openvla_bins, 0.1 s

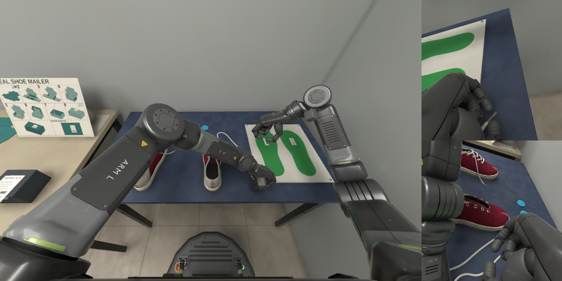R 210 0 565, -10 81 58, -90 -32 28, 6, tips 18 32 106, 18 61 108, 7 44 74, -10 40 66, -21 39 59. L 232 211 618, 10 84 53, -95 25 -21, 5, tips 18 -32 106, 18 -61 108, 6 -44 74, -10 -40 66, -21 -39 60. Base. Head 0 46. Camera 601, 0 -66 -76

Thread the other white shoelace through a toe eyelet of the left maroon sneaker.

128 128 128 128 128 128 16 128 128 128 128 128 128 128 128 128 128 128 128 128 128 128 128 128 128 128 128 128 0 128 126 128 128 130 128 128 128 128 128 128 128 128 128 128 128 128 128 128 128
